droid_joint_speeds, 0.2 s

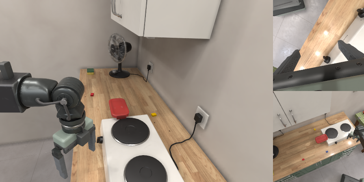R joints -35 119 0 -90 35, 574 365 147, 0 0 -100, 0 100 0, 110. Torso joints 813. Camera 882 138 610, -40 79 -48, 87 49 8

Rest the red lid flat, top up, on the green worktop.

[-0.11, 0.032, -0.02, 0.04, -0.42, 0.00, 0.003]
